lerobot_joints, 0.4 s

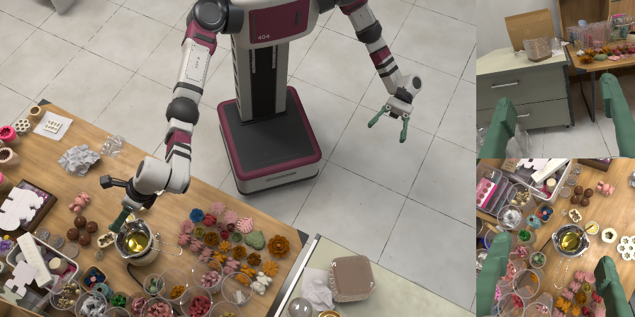R joints 62 39 44 -5 -106 -77, 528 -547 902, -6 -53 -85, -83 49 -25, 100. L joints -10 28 56 -42 70 -124, 372 307 656, 71 -70 -7, -70 -71 9, 100. Torso joints 607. Camera 1061 -321 2018, -47 8 -88, 26 97 -5
{"right_j1.pos": 62.2, "right_j2.pos": 38.5, "right_j3.pos": 43.7, "right_j4.pos": -5.3, "right_j5.pos": -105.8, "right_j6.pos": -76.5, "right_grip.pos": 100, "left_j1.pos": -9.9, "left_j2.pos": 28.3, "left_j3.pos": 55.8, "left_j4.pos": -41.9, "left_j5.pos": 70.2, "left_j6.pos": -124.4, "left_grip.pos": 100, "t1.pos": 606.7}

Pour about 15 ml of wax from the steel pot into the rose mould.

{"right_j1.pos": 62.7, "right_j2.pos": 38.7, "right_j3.pos": 43.5, "right_j4.pos": -5.4, "right_j5.pos": -106.1, "right_j6.pos": -76.8, "right_grip.pos": 100, "left_j1.pos": -10.4, "left_j2.pos": 28.6, "left_j3.pos": 57.2, "left_j4.pos": -41.9, "left_j5.pos": 69.6, "left_j6.pos": -123.7, "left_grip.pos": 100, "t1.pos": 563.7}
